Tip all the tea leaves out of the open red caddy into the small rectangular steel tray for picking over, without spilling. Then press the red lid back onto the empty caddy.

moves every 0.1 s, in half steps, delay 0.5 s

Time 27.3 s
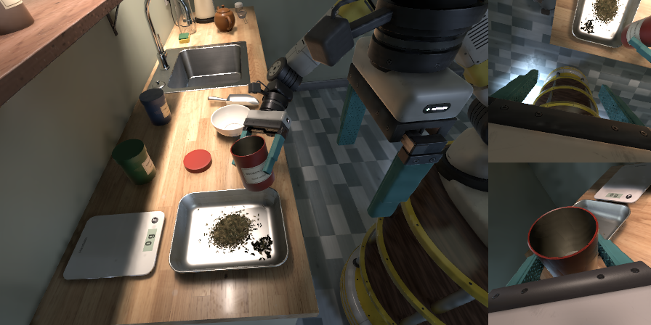C547 R497616355462546420417521552085e590529401 L536567305500600500495500600110e621508285

R502540501
R502528499
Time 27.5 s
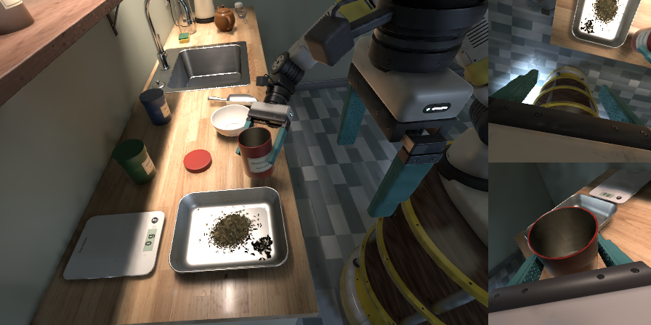C547 R499620367461549422412505547085e592530407 L536567305500600500495500600110e621508285

R502514499
R502506499500500500525
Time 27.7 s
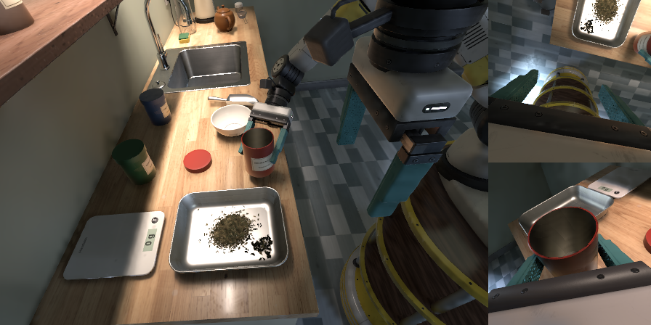C547 R500625370461550423411501545085e591531408 L535567305500600500495500600110e621508285

hold
hold
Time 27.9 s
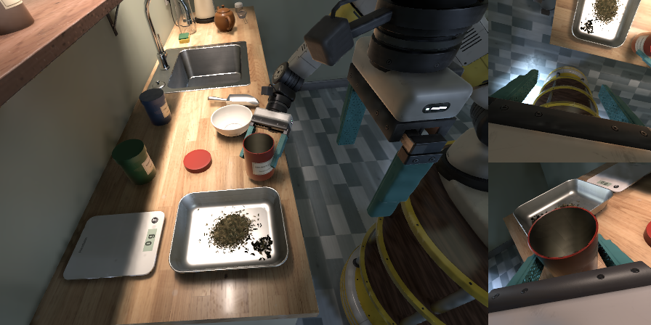C547 R500631371461550423411500545085e589535411 L535567305500600500495500600110e621508285

hold
hold
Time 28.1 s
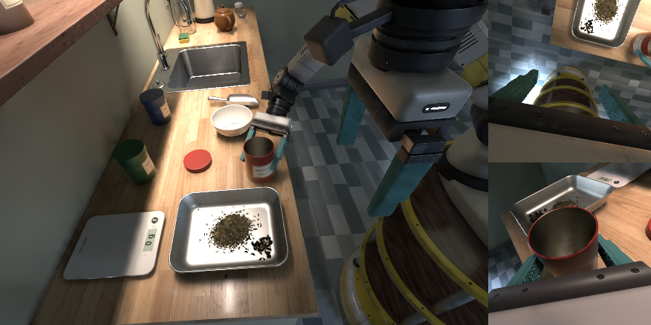C547 R500633371461550423411500545085e588536411 L535567305500600500495500600110e621508285

hold
hold
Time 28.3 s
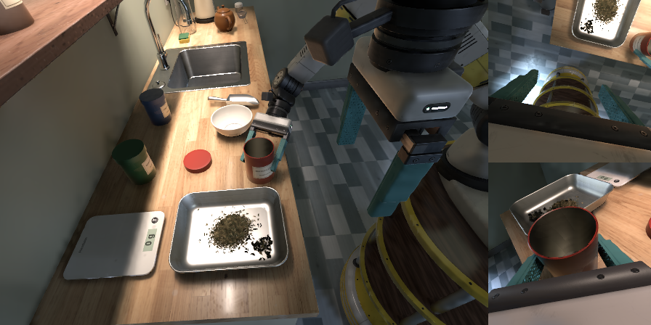C547 R500634371461550423411500545085e588537411 L536567305500600500495500600110e621508285

hold
R502488499502500501500
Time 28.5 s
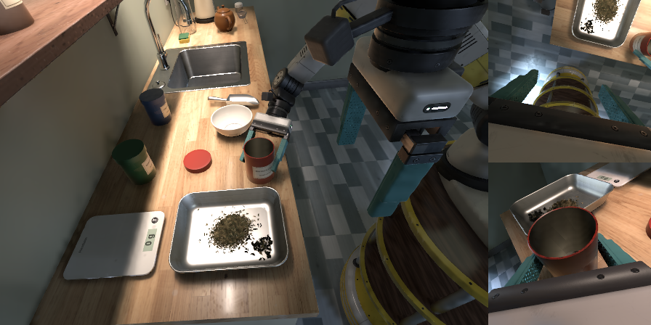C547 R500634371461550423411500545109e588537411 L536567305500600500495500600110e621508285

R504474501
R505454504502502499500
R504436507503504497500
R504420507505506495500
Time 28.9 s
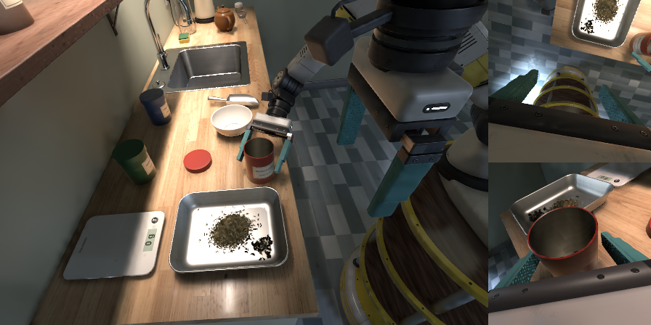C547 R500634371461550423411500545110e588537411 L535567305500600500495500600110e621508285

R501414511508506494500
R487422515510510493500
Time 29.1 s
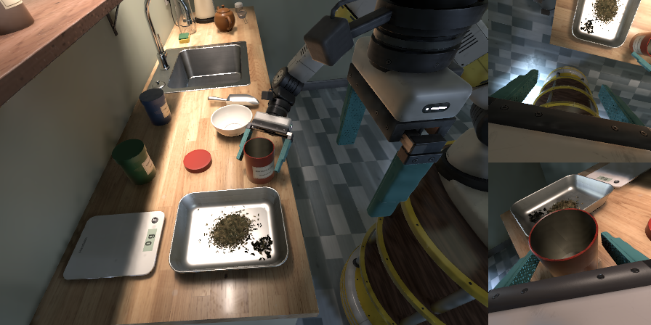C547 R500631371461550423411500545110e589535411 L535567305500600500495500600110e621508285

R468438518513514489500
R443462524519518485500
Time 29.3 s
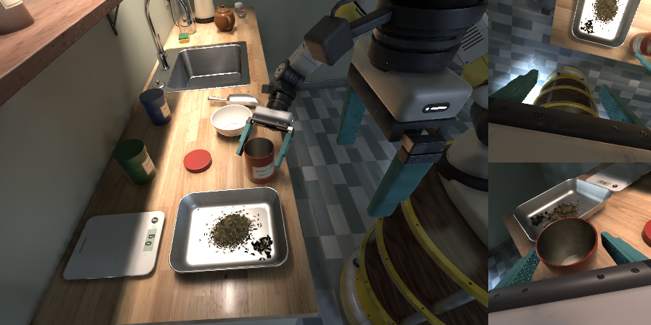C547 R500625372460552424412500547110e592531409 L536567305500600500495500600110e621508285

R423484528524522482500e458512457
R415506530524524482500
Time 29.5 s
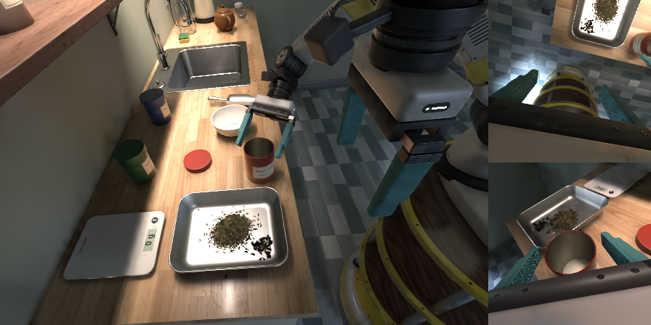C547 R501618372460554426412501548110e595528407 L536567305500600500495500600110e621508285

R413520529521522483500
R417534529518520486500
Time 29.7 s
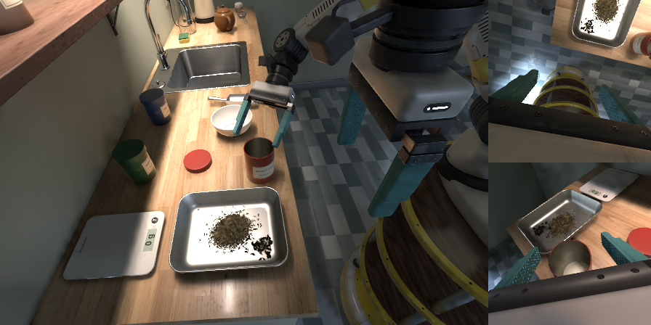C547 R497608375458560432416502553110e599523402 L536567305500600500495500600110e621508285

R422542526515516490500
R427548523513512491500
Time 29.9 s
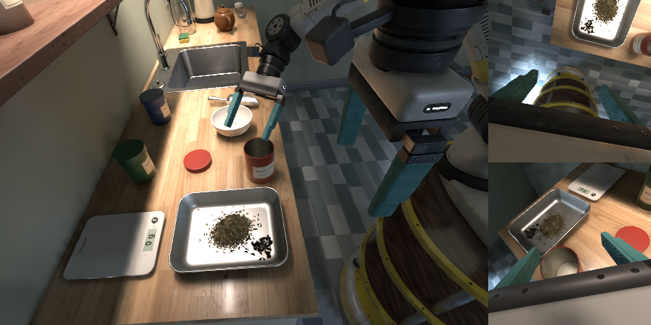C547 R489606379458569441420503560110e595523398 L535567305500600500495500600110e621508285

R431550522510510493500
R440546521510510494500
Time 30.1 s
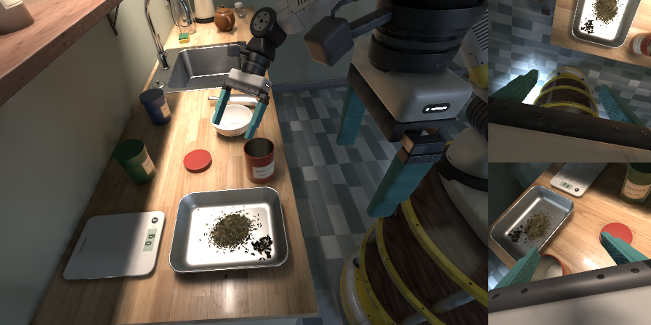C547 R479608382458576450426503567110e588528394 L535567305500600500495500600110e621508285

R450538517507508496500
R464524511505506497500
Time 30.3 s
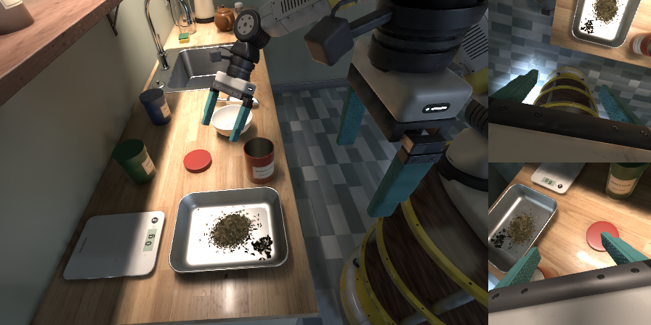C547 R470613385459581457430502571110e580534391 L535567305500600500495500600110e621508285

R479514509504504499500
R491506504
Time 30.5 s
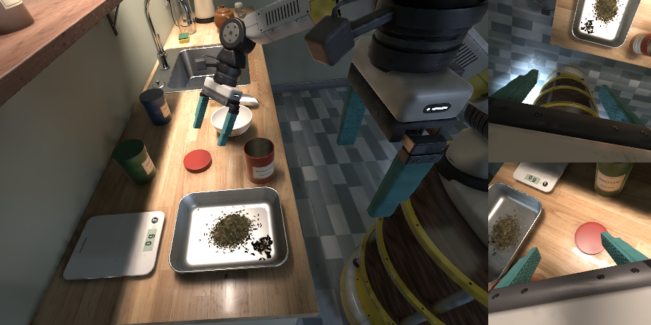C547 R462619387461584462433502574110e572543390 L535567305500600500495500600110e621508285

hold
hold
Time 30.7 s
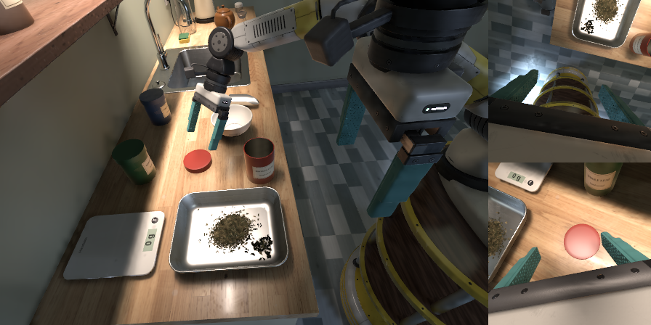C547 R457622389461585465435501576110e569547390 L535567305500600500495500600110e621508285

hold
hold
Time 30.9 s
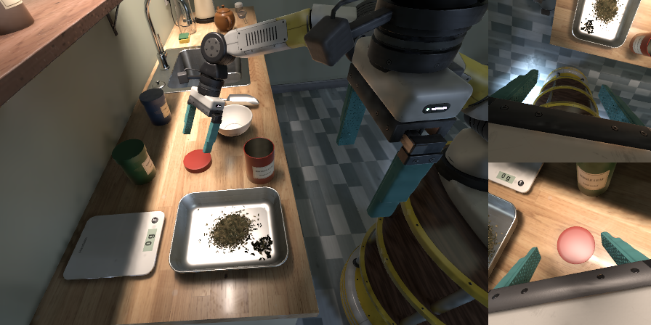C547 R453625391462587468436500577110e564555389 L535567305500600500495500600110e621508285

R501512496
R500530494
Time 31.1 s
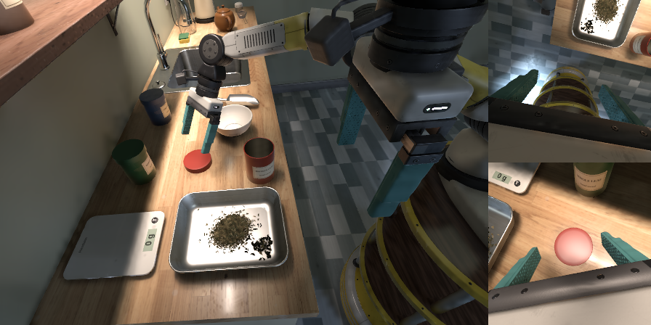C547 R452625391462587468436500577110e564556389 L536567305500600500495500600110e622508285

R496550491
R493560488
R494560490
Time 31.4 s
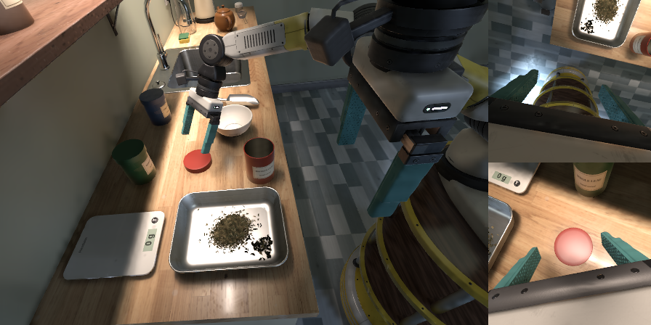C547 R452625391461587468436500577110e564556389 L536567305500600500495500600110e621508285

R498548493
R501534496
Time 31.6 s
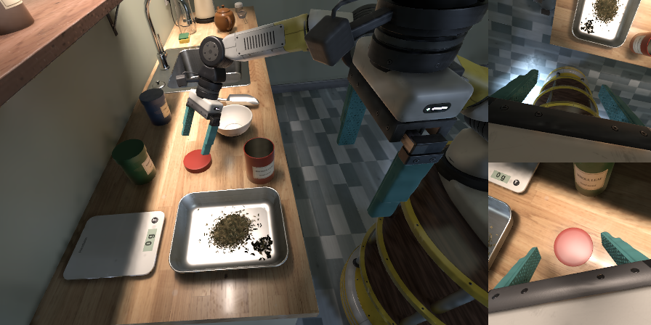C547 R452628390461587468436500577110e564557389 L536567305500600500495500600110e621508285

R502518499
R502508499
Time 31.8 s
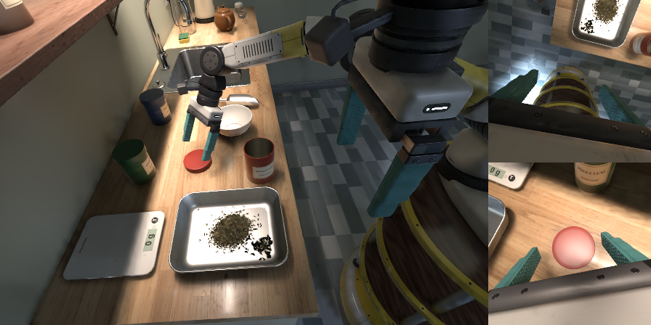C547 R451636389462587468436500577110e562560389 L535567305500600500495500600110e621508285

hold
hold
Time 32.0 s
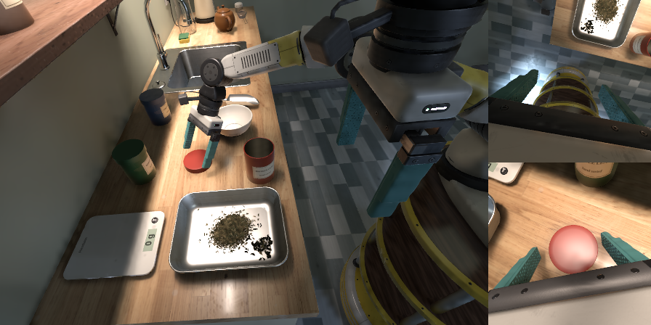C547 R450642388462587468436500577110e561563389 L535567305500600500495500600110e621508285

R504496499500500500460
R504496499500500500460
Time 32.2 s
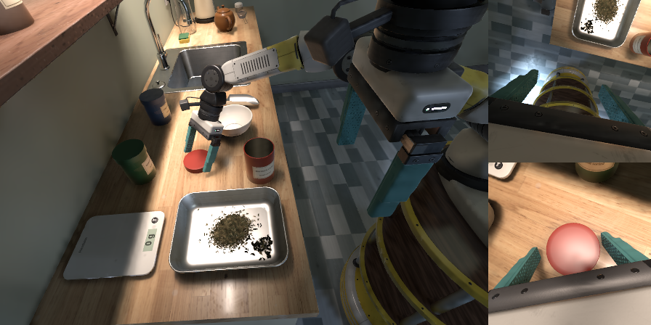C547 R450644388461587468436500577110e560564389 L535567305500600500495500600110e621508285

R502498501500500500460
hold
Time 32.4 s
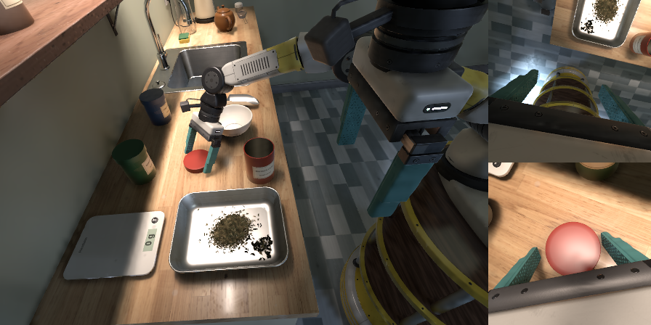C547 R450644388461587468436500577110e560564389 L536567305500600500495500600110e621508285

hold
R504498499500500500460
R504498499500500500490
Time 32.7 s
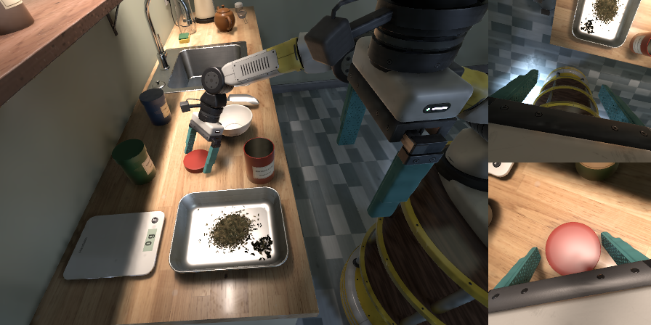C547 R450644388462587468436500577110e560564389 L536567305500600500495500600110e621508285

R502498499500500500490
R502498499500500500490
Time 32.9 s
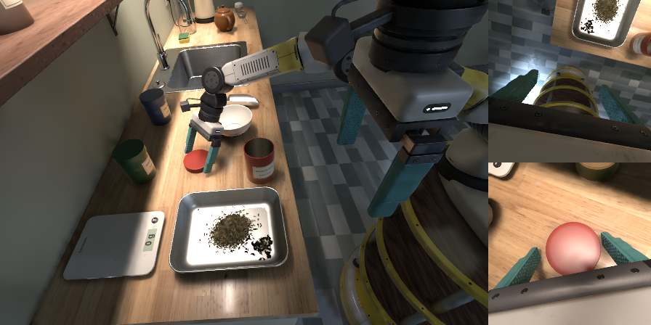C547 R450644388462587468436500577104e560564389 L536567305500600500495500600110e621508285

hold
hold
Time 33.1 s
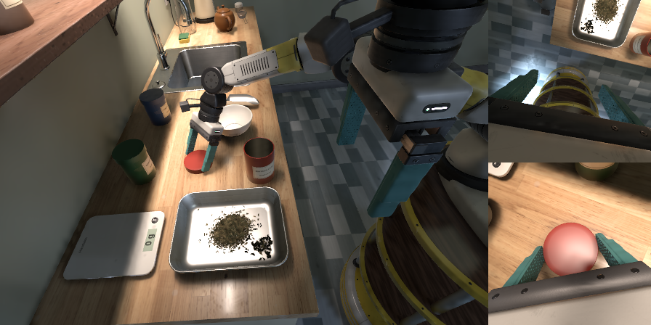C547 R450644388462587468436500577091e560564389 L535567305500600500495500600110e621508285

hold
hold
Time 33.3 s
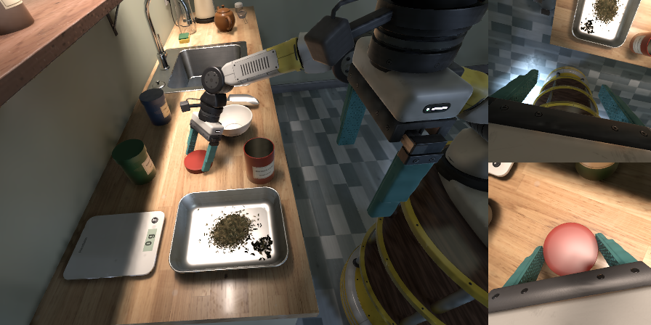C547 R450644388462587468436500577091e560564389 L536567305500600500495500600110e621508285

R502490499
R505480497
R512464495
R519450491
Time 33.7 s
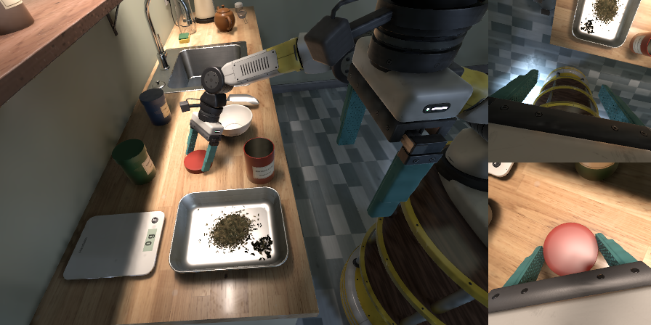C547 R450644388462587468436500577091e560564389 L535567305500600500495500600110e621508285

R531436486e524446482
R543430481
R555424476
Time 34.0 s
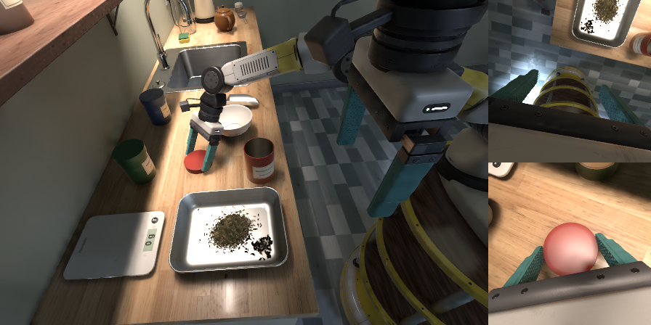C547 R450643388462587468436500577091e560563389 L535567305500600500495500600110e621508285

R562426472
R564430470
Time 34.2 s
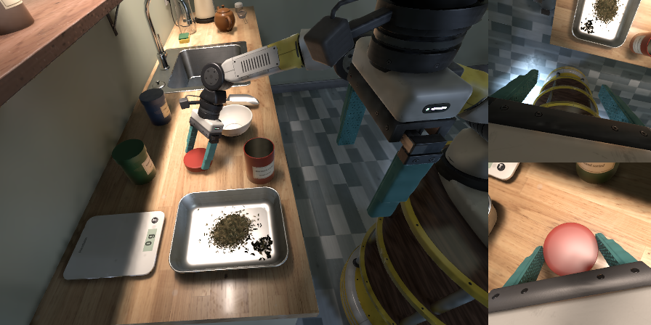C547 R451639388461587468436500577091e562559388 L535567305500600500495500600110e621508285

R566436471
R567446469
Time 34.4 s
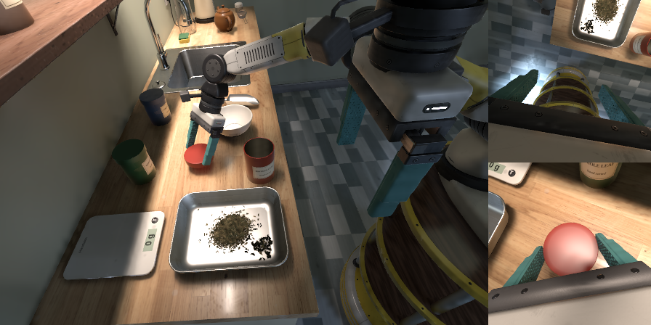C547 R455632386461587468436500577091e567550386 L535567305500600500495500600110e621508285

R569460470
R573474469
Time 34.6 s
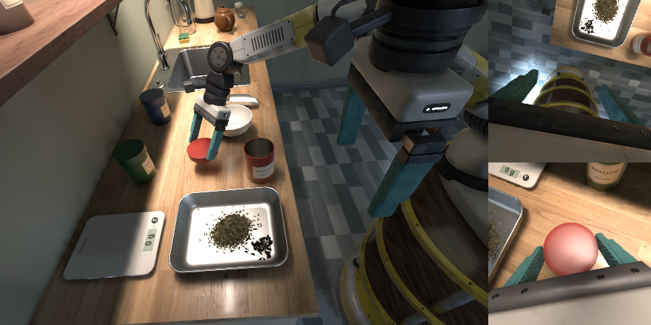C547 R461624383461586468436500577091e573540384 L536567305500600500495500600110e621508285

R574484467
R567490469
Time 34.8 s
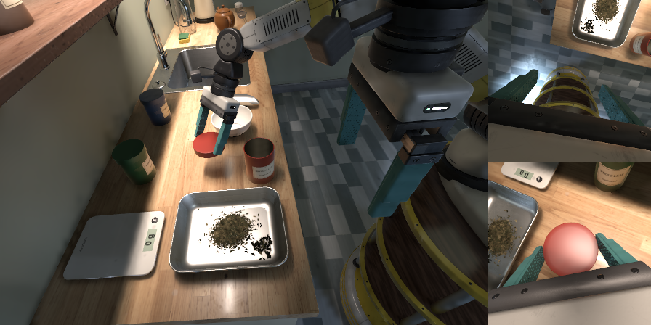C547 R466618381461586468436500577091e576536383 L536567305500600500495500600110e621508285

R557492475
R540492482
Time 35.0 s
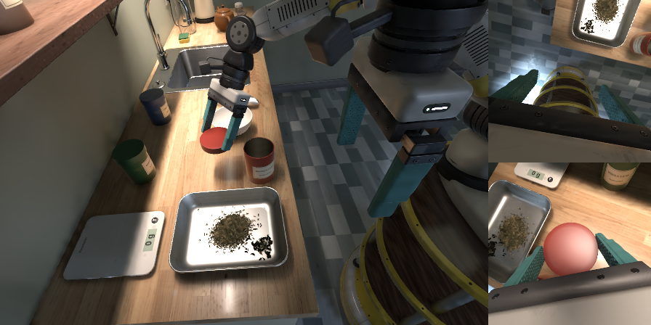C547 R475611377461586468436500577091e587526381 L536567305500600500495500600110e621508285

R526494489
R514498496
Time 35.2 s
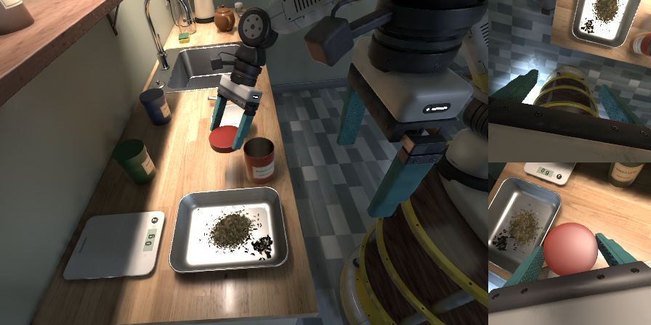C547 R483609373461586468437500577091e594520381 L536567305500600500495500600110e621508285

hold
R502498499
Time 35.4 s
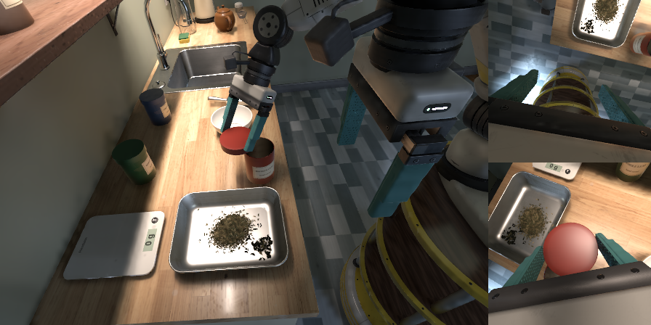C547 R490608370461587468436500577091e600517380 L536567305500600500495500600110e621508285

hold
R502500501
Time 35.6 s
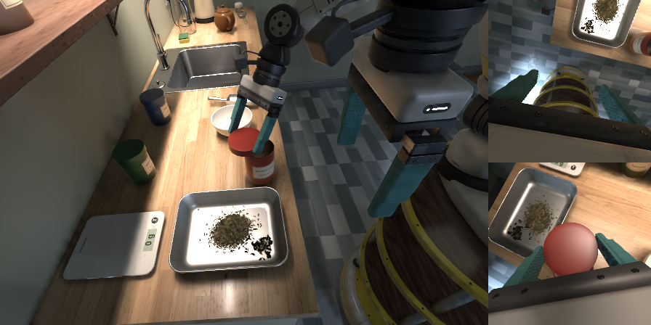C547 R494607368461587468436500577091e602515380 L536567305500600500495500600110e621508285

R507506504505500495500
R512512510509500490500
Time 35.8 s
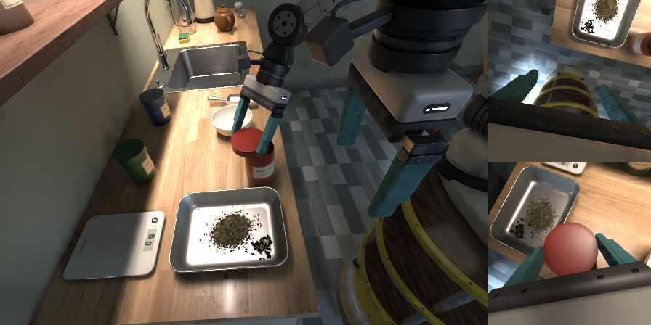C547 R495607368462587468436500577091e603515380 L535567305500600500495500600110e621508285

R517520513513500483500
R520526518516500482500e473514472
R518522516512500487500
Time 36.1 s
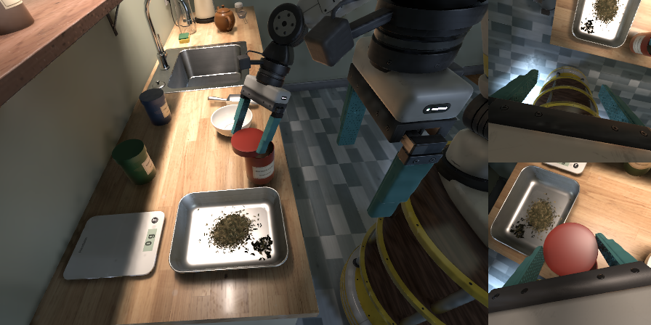C547 R495607368462587468436500577091e603515380 L536567305500600500495500600110e621508285

R514516508507500491500
R512510508503500497500
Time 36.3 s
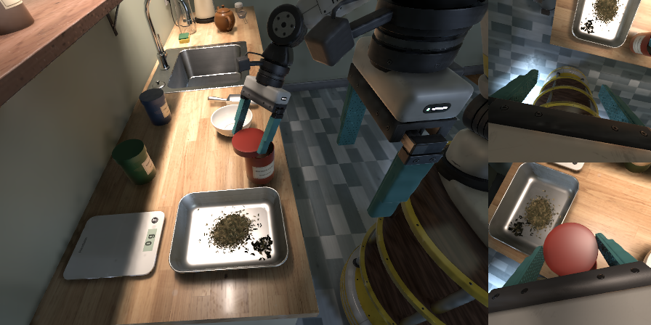C547 R495608369464588470436500577091e602515380 L536567305500600500495500600110e621508285

R509506505
R509502505499500502500
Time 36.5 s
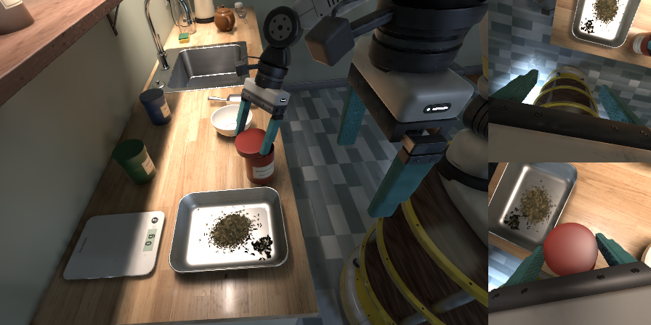C547 R498612371472593476436500577091e599517376 L535567305500600500495500600110e621508285

R507502504497500503500
R505502504493500509500
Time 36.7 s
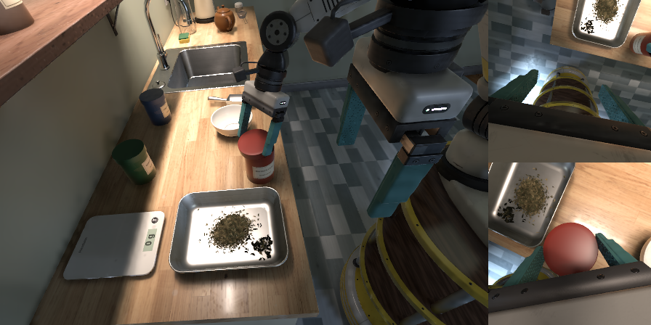C547 R499614372475594479436500577091e598517375 L536567305500600500495500600110e621508285

R506504502490500512500
R506504502490500514500
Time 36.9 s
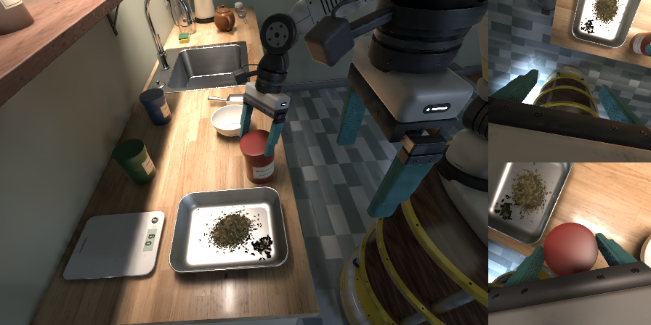C547 R500615373475595479436500577091e598517375 L536567305500600500495500600110e621508285

R506506502490500512500
R503506503490500512500
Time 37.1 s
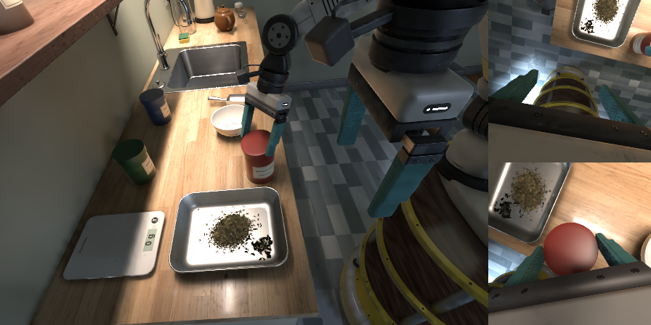C547 R500615373474594479436500577091e599517376 L536567305500600500495500600110e621508285

R504508501491500510500
R502512499
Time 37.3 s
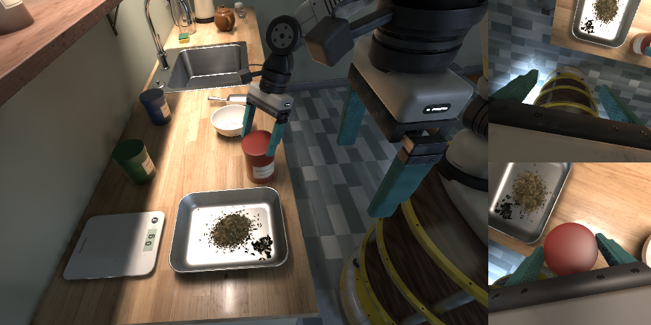C547 R501616374471593476436500577091e600516377 L535567305500600500495500600110e621508285

R501512498
R499514498
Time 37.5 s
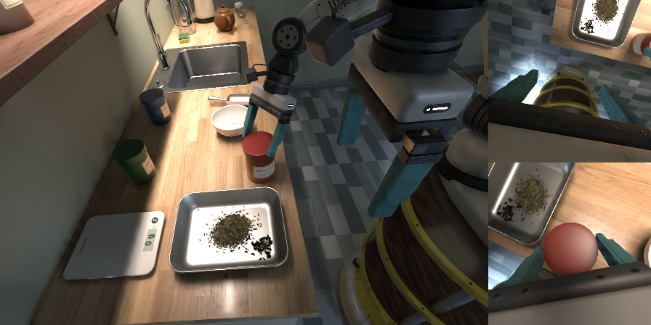C547 R501617374466590473436500577091e602515380 L536567305500600500495500600110e621508285

R499514498
R499518496
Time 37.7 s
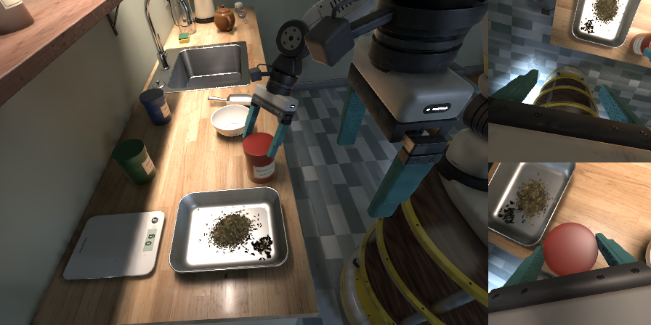C547 R501618374463588469436500577091e603515382 L536567305500600500495500600110e621508285

R499524496
R499528496
